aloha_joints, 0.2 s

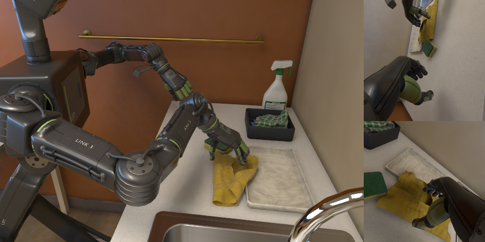R joints 74 28 -74 96 41 -84 73, 573 -79 977, 4 7 -100, 99 -14 3, 76, tips 15 1 125, 21 92 125, 4 92 126, -13 93 121, -27 91 109. L joints 72 73 -64 130 71 -63 -4, 439 242 1041, 32 22 -92, -57 82 0, 42, tips 15 -19 124, 21 -75 125, 4 -76 126, -13 -76 122, -28 -77 109. Torso joints 442. Base. Camera 382 -795 1483, 6 89 -46, 100 -6 0
[1.258, 1.279, -1.109, 2.263, 1.245, -1.091, -0.076, 0.43, 0.015, -0.019, 0.124, 0.021, -0.075, 0.125, 0.004, -0.076, 0.126, -0.013, -0.076, 0.122, -0.028, -0.077, 0.109, 1.285, 0.486, -1.288, 1.683, 0.709, -1.464, 1.282, 0.80, 0.015, 0.001, 0.125, 0.021, 0.092, 0.125, 0.004, 0.092, 0.126, -0.013, 0.093, 0.121, -0.027, 0.091, 0.109, 0.442, 0.000, 0.000, 0.000]

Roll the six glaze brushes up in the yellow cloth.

[1.258, 1.278, -1.109, 2.263, 1.245, -1.091, -0.076, 0.43, 0.015, -0.019, 0.124, 0.021, -0.075, 0.125, 0.004, -0.076, 0.125, -0.013, -0.076, 0.121, -0.028, -0.078, 0.109, 1.271, 0.493, -1.290, 1.726, 0.697, -1.485, 1.308, 0.79, 0.015, 0.001, 0.125, 0.021, 0.093, 0.125, 0.004, 0.093, 0.126, -0.013, 0.093, 0.121, -0.028, 0.094, 0.107, 0.442, 0.000, 0.000, 0.000]
